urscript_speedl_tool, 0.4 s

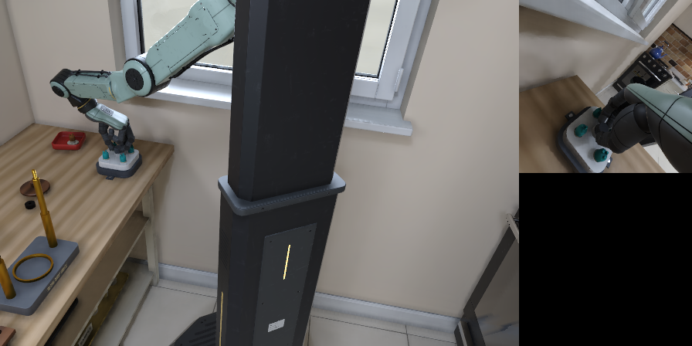R -429 755 1235, 0 100 1, 99 0 11, 17, tips 19 37 149, 30 73 149, 8 74 149, -13 51 67. Base. Camera 841, 4 56 83, 100 -8 0

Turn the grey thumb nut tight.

speedl(in_tool([0.001, 0.000, -0.003, 0.00, 0.00, -0.10]), a=5)
rq_move(218)
set_thumb([-0.004, -0.042, 0.011])
set_index([0.002, 0.020, 0.004])
set_middle([0.002, 0.016, 0.004])
set_ring([0.000, 0.000, 0.000])
set_base([0.000, 0.000, 0.000])
